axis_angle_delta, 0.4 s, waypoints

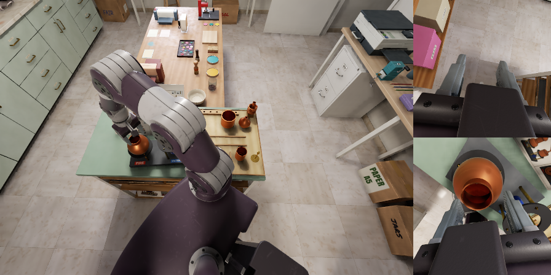R 483 -199 193, 1 0 -100, -3 -100 0, 67. L 355 394 244, 58 40 -71, 58 -82 1, 52. Base. Head -55 60. Camera -19 -54 877, 28 -41 -86, -82 -57 0

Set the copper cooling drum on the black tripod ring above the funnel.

right position: -4.3 -7.8 1.0; rotation: -0.01 0.01 -1.00 11.6; gripper: 9.3
left position: 0.0 0.0 0.0; rotation: 0.75 0.14 -0.65 0.4
base: 0.0 0.0 0.0
